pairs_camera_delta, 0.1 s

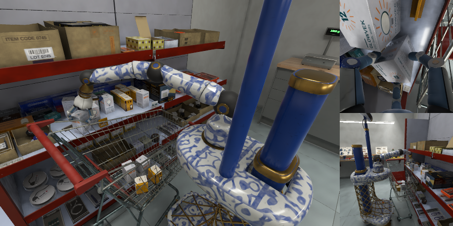R -482 23 954, -40 74 53, 23 65 -73, 72, tips 0 -47 147, 33 19 146, -41 24 147. Base. Camera 1413, 5 -86 -50

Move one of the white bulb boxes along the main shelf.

position x=+0 y=+0 z=+0 grip=+19 thumb thumb_x=+0 thumb_y=-8 thumb_z=+0 index index_x=+11 index_y=+7 index_z=+1 middle middle_x=-7 middle_y=+4 middle_z=+0 | base forward=+0 left=+0 turn_left=+0.0
